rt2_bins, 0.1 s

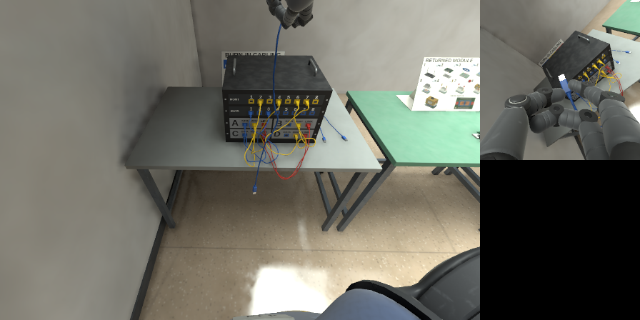R 680 -254 1462, 80 -21 -56, -57 -53 -62, 0, tips 0 -2 167, 15 24 178, -15 -25 119. Base. Head -14 46. Camera 132 -25 1571, 67 -16 -72, -24 -97 0

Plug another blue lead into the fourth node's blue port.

0 128 128 128 128 128 128 255 128 128 128 128 128 128 128 128 128 128 128 128 128 128
